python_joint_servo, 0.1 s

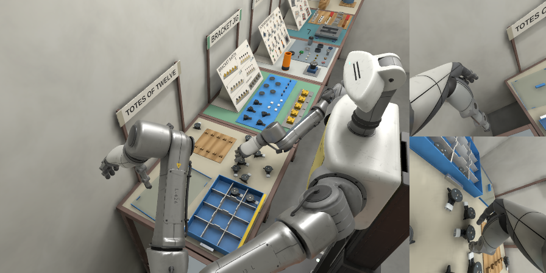R joints 1 61 -55 125 -8 -40 22, 440 -262 43, 38 -22 -90, 58 81 4, 30, tips 13 19 134, 16 83 135, 7 47 80, -11 43 71. L joints 55 66 -21 125 67 -102 57, 601 306 490, 0 0 -100, -100 0 0, 104, tips 9 10 133, 25 -112 135, 6 -113 135, -11 -113 131. Torso joints 832. Base. Camera 185 668 1133, 32 -64 -70, -91 -41 -3
right.servo_j([0.018, 1.057, -0.958, 2.188, -0.138, -0.701, 0.383])
right.gripper.move(0.030)
right.move_thumb(0.013, 0.019, 0.134)
right.move_index(0.016, 0.083, 0.135)
right.move_middle(0.007, 0.047, 0.080)
right.move_ring(-0.011, 0.043, 0.071)
left.servo_j([0.968, 1.154, -0.375, 2.190, 1.173, -1.786, 0.989])
left.gripper.move(0.104)
left.move_thumb(0.009, 0.010, 0.133)
left.move_index(0.025, -0.112, 0.135)
left.move_middle(0.006, -0.113, 0.135)
left.move_ring(-0.011, -0.113, 0.131)
torso.move(0.832)
base.move(0.000, 0.000, 0.000)

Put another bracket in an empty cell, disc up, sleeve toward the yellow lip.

right.servo_j([0.016, 1.053, -0.958, 2.182, -0.141, -0.697, 0.383])
right.gripper.move(0.029)
right.move_thumb(0.013, 0.020, 0.134)
